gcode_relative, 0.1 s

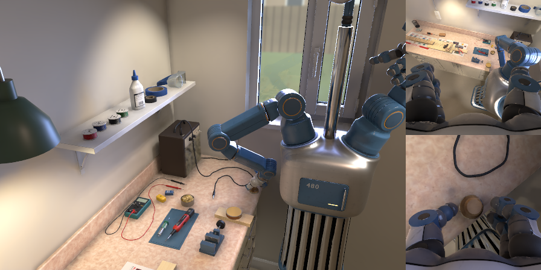R -91 -325 49, -45 -38 -81, -76 64 12, 48, tips 0 -36 116, 15 35 117, -15 34 117. L 283 110 788, 19 -82 -55, -96 -28 9, 115, tips 0 72 116, 15 -71 117, -15 -71 117. Camera 1314 -53 1001, -84 -34 -42, -36 93 -3

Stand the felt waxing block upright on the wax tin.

T1 G91 G1 X-0.8 Y-0.3 Z-2.7 A0.0 B0.0 C0.0 S46.3
